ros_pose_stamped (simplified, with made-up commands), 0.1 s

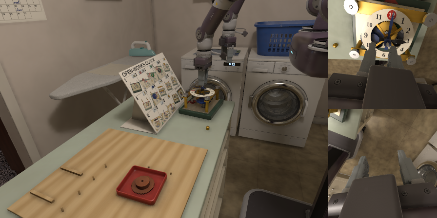R 433 -305 211, 0 0 -100, 60 -80 0, 60. L 489 -56 153, 1 0 -100, -10 -100 0, 27. Base. Camera 208 851 478, 44 -78 -44, -88 -46 -6
right_pose: {position: {x: 0.4326, y: -0.3048, z: 0.2111}, orientation: {x: -0.948, y: -0.318, z: 0.000, w: 0.000}}
right_gripper: {position: 0.0596}
left_pose: {position: {x: 0.4885, y: -0.0560, z: 0.1534}, orientation: {x: -0.999, y: 0.048, z: -0.006, w: 0.000}}
left_gripper: {position: 0.0268}
base: {forward: 0.0000, left: 0.0000, turn_left: 0.000}

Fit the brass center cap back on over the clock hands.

right_pose: {position: {x: 0.4325, y: -0.3044, z: 0.2113}, orientation: {x: -0.948, y: -0.318, z: 0.000, w: 0.000}}
left_pose: {position: {x: 0.4697, y: -0.0150, z: 0.1575}, orientation: {x: -0.998, y: 0.062, z: -0.005, w: 0.001}}
base: {forward: 0.0000, left: -0.0001, turn_left: 0.000}
